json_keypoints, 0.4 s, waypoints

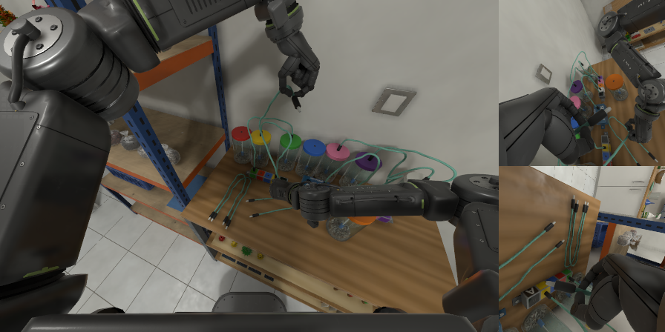R 462 -119 181, 74 -31 -59, 15 94 -30, 0, tips 15 31 90, 16 44 91, 6 38 53, -8 36 47, -18 35 42. L 493 -98 494, -9 15 -98, -14 98 16, 0, tips 16 -29 91, 16 -43 92, 5 -38 51, -9 -37 46, -19 -36 41. Base. Head 0 49. Camera 133 -2 672, 66 0 -75, 0 -100 0
{"right": {"points": [373.4, -81.7, 252.3, 460.8, -128.7, 184.1, 463.9, -109.9, 178.0], "thumb": [14.9, 30.6, 89.8], "index": [15.8, 44.1, 91.4], "middle": [5.8, 37.7, 52.9], "ring": [-8.1, 35.8, 47.0], "little": [-18.4, 35.3, 42.4]}, "left": {"points": [503.0, -116.4, 611.8, 491.3, -88.3, 495.2, 494.0, -107.8, 492.0], "thumb": [15.9, -29.3, 90.7], "index": [15.9, -43.2, 92.0], "middle": [5.2, -38.2, 51.3], "ring": [-8.7, -37.0, 45.7], "little": [-18.7, -36.0, 41.5]}, "base": [0.0, 0.0, 0.000], "head": [-0.001, 0.849]}

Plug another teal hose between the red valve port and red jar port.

{"right": {"points": [376.9, -82.6, 254.7, 464.4, -129.6, 186.7, 467.7, -110.8, 180.9], "thumb": [18.6, 53.7, 73.5], "index": [21.9, 22.2, 71.9], "middle": [5.8, 37.7, 52.8], "ring": [-8.2, 35.9, 46.8], "little": [-17.8, 34.5, 43.1]}, "left": {"points": [493.9, -126.8, 586.3, 520.2, -86.1, 476.1, 520.9, -105.7, 470.9], "thumb": [16.9, -44.8, 82.3], "index": [20.0, -28.3, 80.7], "middle": [5.2, -38.2, 52.2], "ring": [-8.8, -36.1, 45.8], "little": [-18.6, -34.9, 42.6]}, "base": [-0.1, -0.2, 0.000], "head": [0.001, 0.848]}
